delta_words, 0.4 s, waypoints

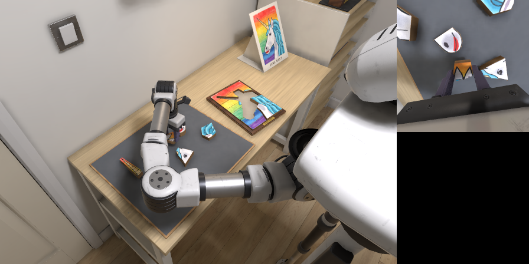R -105 786 687, 0 100 0, 83 0 -56, 43. Base. Camera 842, 0 74 67, 100 0 0

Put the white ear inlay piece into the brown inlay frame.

R right 96 up 14 away 97 ccw 26 close 10 B500500500
